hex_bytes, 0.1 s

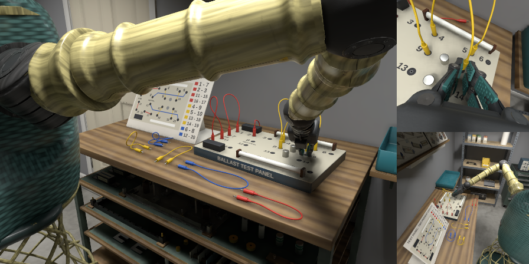R 345 371 910, 35 70 62, 87 0 -48, 11. Base. Camera 441, -1 33 95, 100 2 0

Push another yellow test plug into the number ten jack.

7F2800811800800800FFB800800800
